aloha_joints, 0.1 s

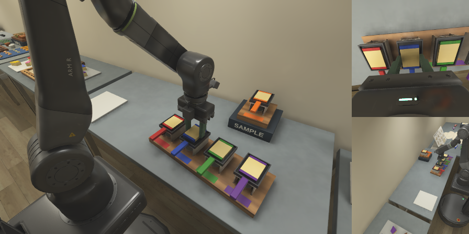R joints 15 26 108 1 46 -9, 403 -156 100, 1 1 -100, -11 -99 -1, 49. Torso joints 500. Base. Camera 26 -385 512, 60 50 -62, 60 -80 -5
[0.257, 0.454, 1.877, 0.009, 0.806, -0.154, 0.44, 0.500, 0.000, 0.000, 0.000]

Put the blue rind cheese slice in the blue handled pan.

[0.256, 0.469, 1.883, 0.009, 0.786, -0.155, 0.43, 0.500, 0.000, 0.000, 0.000]
